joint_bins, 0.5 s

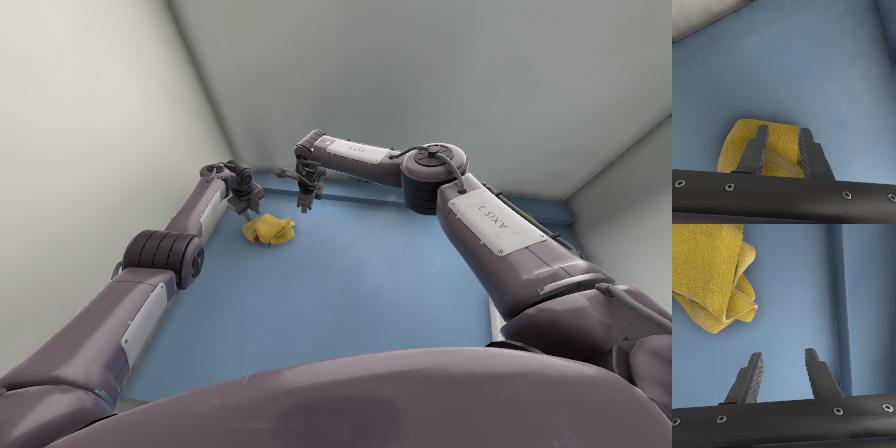R joints 82 0 -105 43 -57 0 63, 665 10 95, 28 15 -95, 93 -31 22, 44. L joints 60 4 -18 18 -34 -69 -98, 695 213 38, 9 9 -99, 68 -73 -1, 32. Torso joints 787. Base. Camera 131 -10 688, 58 -9 -81, -16 -99 0

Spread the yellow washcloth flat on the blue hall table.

128 128 128 128 128 128 128 102 129 124 130 116 149 135 108 67 128 128 128 128
